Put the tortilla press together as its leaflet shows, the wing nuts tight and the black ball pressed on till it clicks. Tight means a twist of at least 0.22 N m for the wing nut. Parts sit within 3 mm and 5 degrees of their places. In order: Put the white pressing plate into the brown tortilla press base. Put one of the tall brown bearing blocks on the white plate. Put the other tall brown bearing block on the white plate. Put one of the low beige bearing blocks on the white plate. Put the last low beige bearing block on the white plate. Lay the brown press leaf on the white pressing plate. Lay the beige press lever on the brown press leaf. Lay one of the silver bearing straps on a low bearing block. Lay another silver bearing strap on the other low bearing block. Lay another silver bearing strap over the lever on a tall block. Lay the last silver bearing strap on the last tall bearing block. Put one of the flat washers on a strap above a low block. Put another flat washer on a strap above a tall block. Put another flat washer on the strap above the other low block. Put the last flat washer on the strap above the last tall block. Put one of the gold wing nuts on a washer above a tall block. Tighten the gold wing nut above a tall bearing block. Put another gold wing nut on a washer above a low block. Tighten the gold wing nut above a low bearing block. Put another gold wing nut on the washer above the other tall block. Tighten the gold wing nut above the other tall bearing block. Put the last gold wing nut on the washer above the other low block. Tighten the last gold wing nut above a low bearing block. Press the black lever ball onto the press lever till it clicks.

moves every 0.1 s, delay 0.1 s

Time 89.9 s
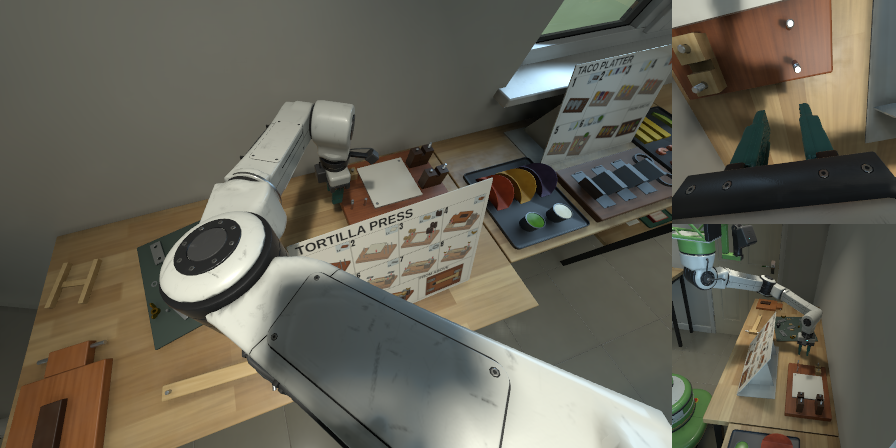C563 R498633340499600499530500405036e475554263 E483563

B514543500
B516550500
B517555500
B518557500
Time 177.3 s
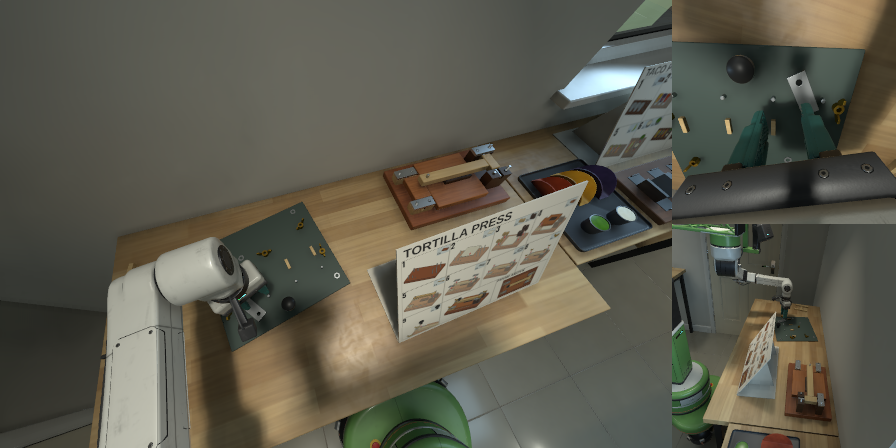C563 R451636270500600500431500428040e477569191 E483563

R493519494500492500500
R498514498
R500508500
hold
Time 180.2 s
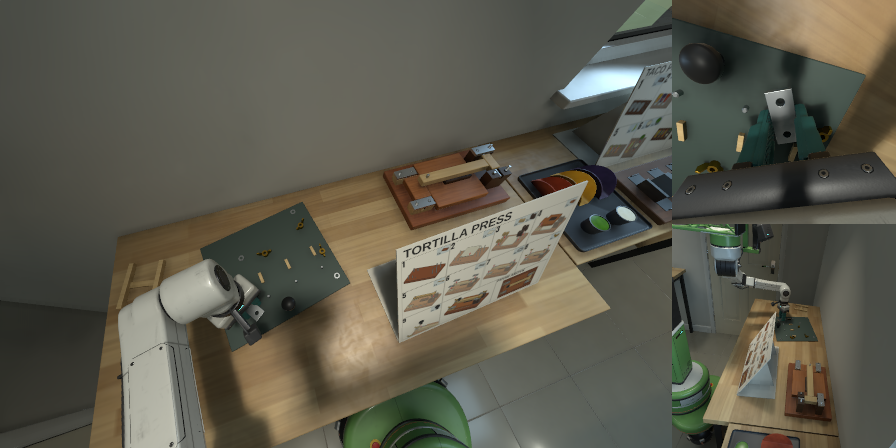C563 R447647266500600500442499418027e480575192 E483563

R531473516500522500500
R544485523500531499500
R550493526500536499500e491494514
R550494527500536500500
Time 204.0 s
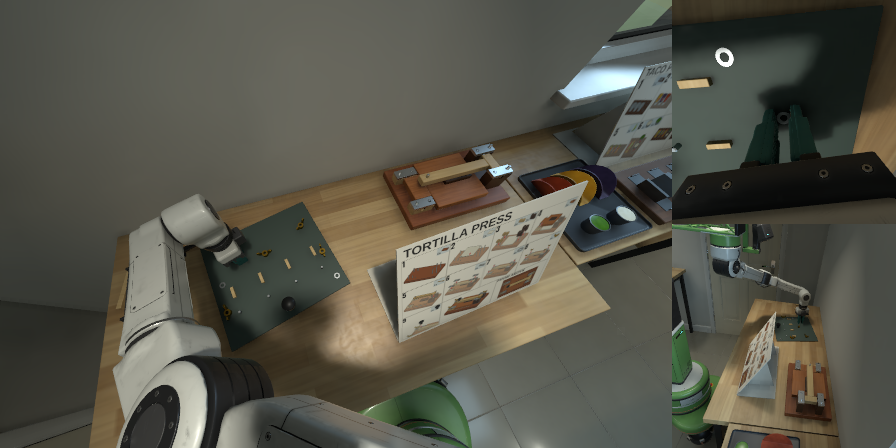C563 R432653300500600500442500581014e470565233 E483563

hold
R500501500500500500496
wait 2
R500491500
R502482500500500500490
R513474503
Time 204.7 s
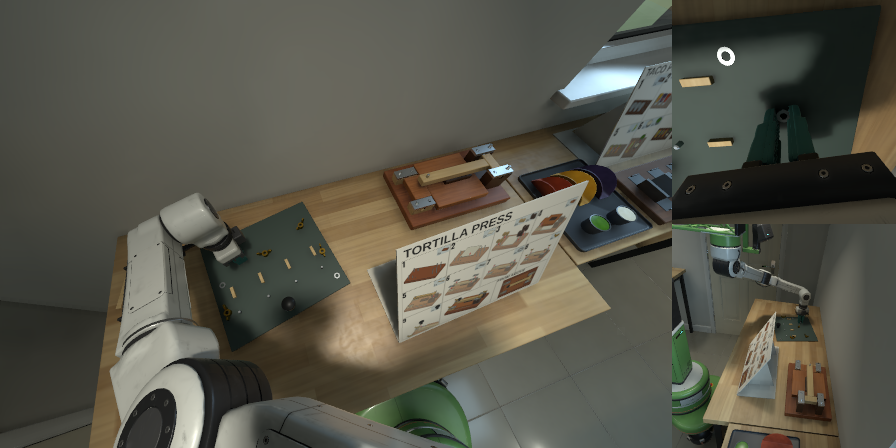C563 R432651300500600500442500581014e470564233 E483563

R527475508e493486490
R540481512
R549490514
R553494515
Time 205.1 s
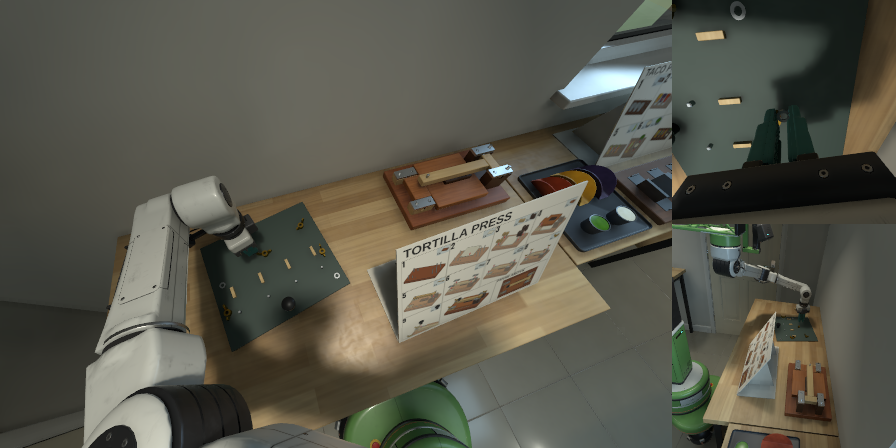C563 R445642304500600500442500581014e468559228 E483563

R554495516
R554494516e501501510
R554495516e501500514
R553495515e503502517
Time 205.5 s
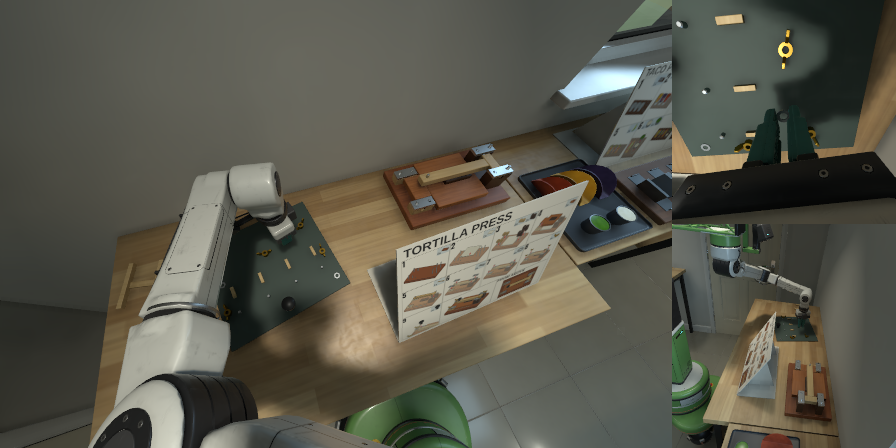C563 R468640311500600500442500581014e468560230 E483563

R554495516e505504519
R554494516e506505522
R554495516e506503525
R553495515e508504527
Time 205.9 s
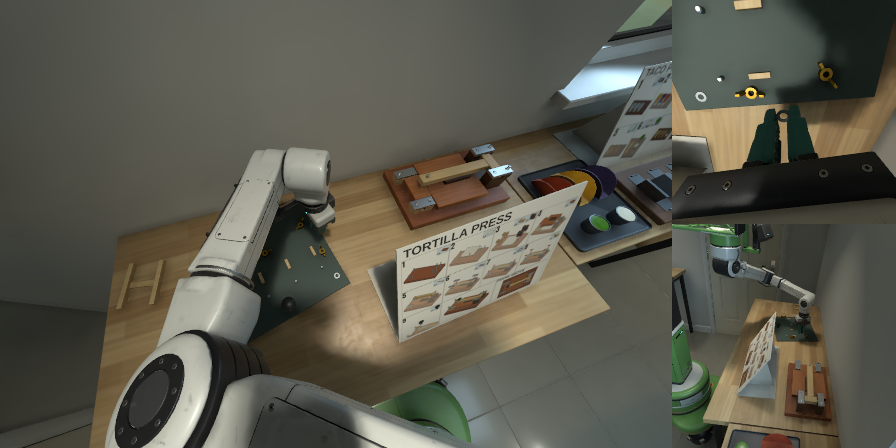C563 R490638317500600500442500581014e470562237 E483563

R553494515
R554494516500502499500
R554495516500504500500
R554495516500506500500
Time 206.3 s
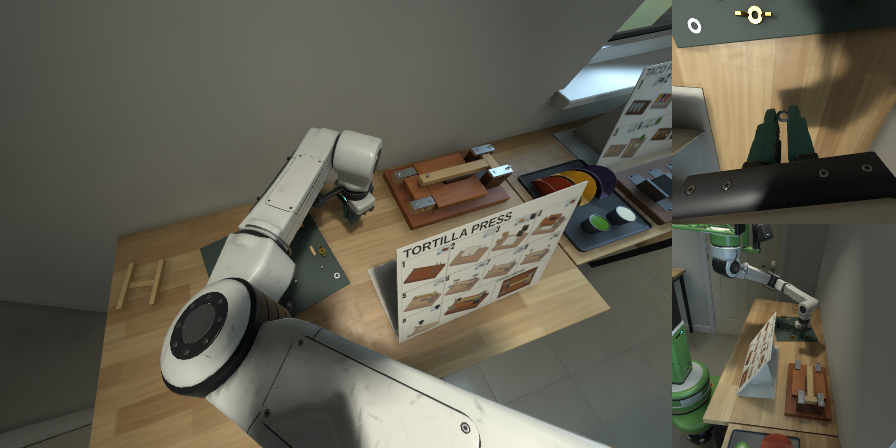C563 R513636324500600500443500582014e474564250 E483563

R553494515500509500500e518500538
R553494515500514500500e520497539
R553495516500517500500e523497539
R554495516500521499500e526497539
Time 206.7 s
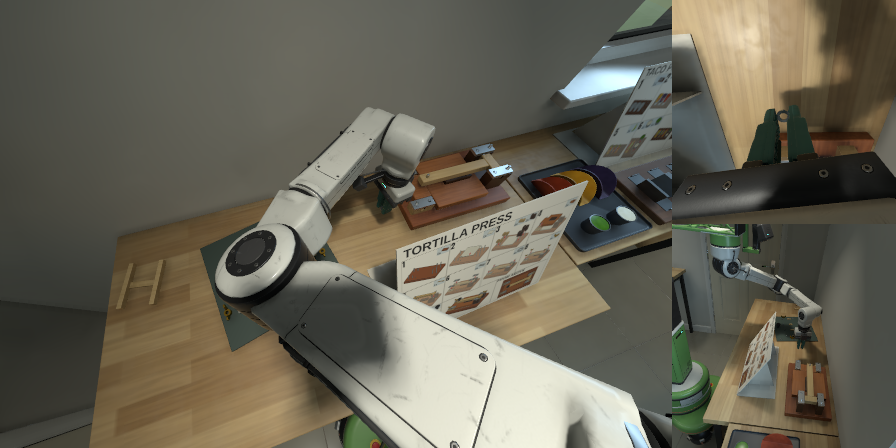C563 R535634330500600500457500590014e482564265 E483563

R553495515500524499500e528495539
R553494515501526500500
R553494516501528500500
R554494516500529500500
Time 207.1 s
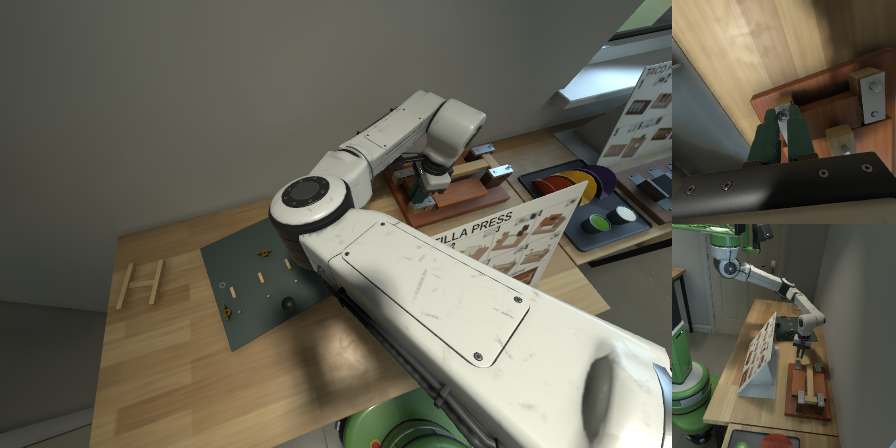C563 R558631337500600500491500600014e494562282 E483563

R554495516500530500500
R553495516501530499500e541490532
R553495515501530499500
R553494515500529500500
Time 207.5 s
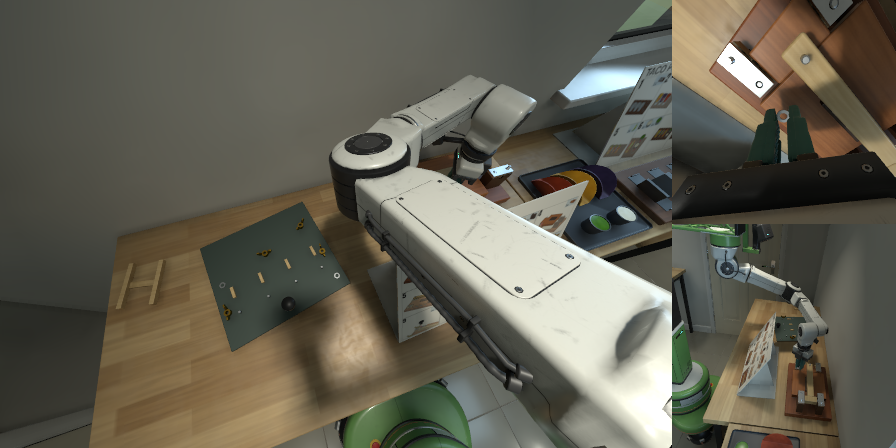C563 R580629344500600500535500594014e510559297 E483563

R554494515500529500500
R553494516501529499500
R552495516501530499500e552490517
R551495515501529500500e553488514
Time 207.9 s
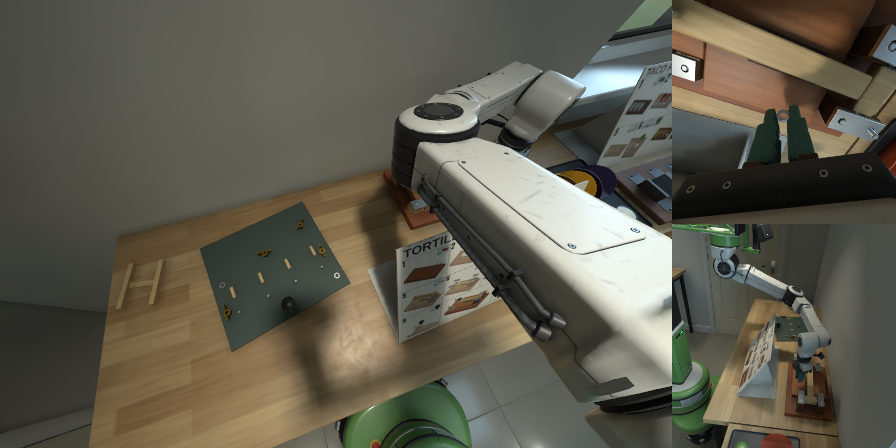C563 R603627350500600499571500571014e531556306 E483563

R549495514501527500500
R542496512500523500500
R533496510500518500500
R523497507501513499500
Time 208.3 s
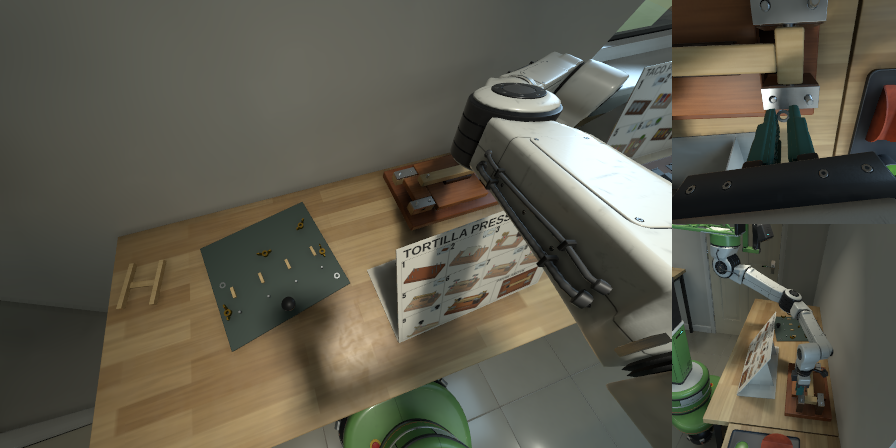C563 R622626356499600499592501540014e553552311 E483563

R515498504501509499500
R507499502
hold
hold
